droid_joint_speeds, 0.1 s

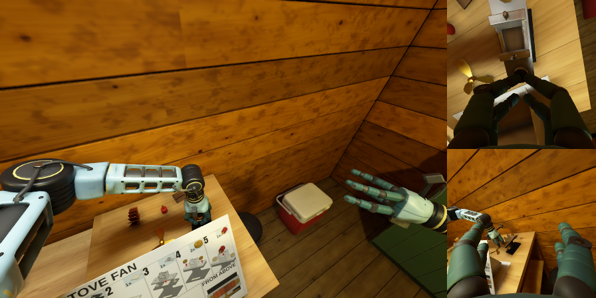R joints -15 35 38 112 -62 73 -131, 437 -329 370, 60 80 -7, 73 -58 -37, 112, tips 19 -66 131, 19 66 131, -19 66 131, -19 -66 131. L joints 86 35 -109 100 -98 69 -18, 443 119 130, 0 0 -100, 8 -100 0, 3, tips 19 11 131, 19 -9 130, -19 -11 131, -19 11 131. Torso joints 850. Base. Camera 137 4 713, 78 5 -62, 7 -100 0

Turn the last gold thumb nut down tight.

[0.00, 0.00, 0.00, 0.00, 0.00, 0.00, 0.00, 0.00, 0.000, 0.000, 0.000, 0.000, 0.000, 0.000, 0.000, 0.000, 0.000, 0.000, 0.000, 0.000, 0.09, 0.07, -0.11, -0.04, 0.09, -0.08, -2.32, 0.92, 0.000, 0.000, 0.000, 0.000, -0.014, 0.009, 0.000, 0.000, 0.000, 0.000, 0.000, 0.000, 0.001, 0.000, 0.000, 0.00]
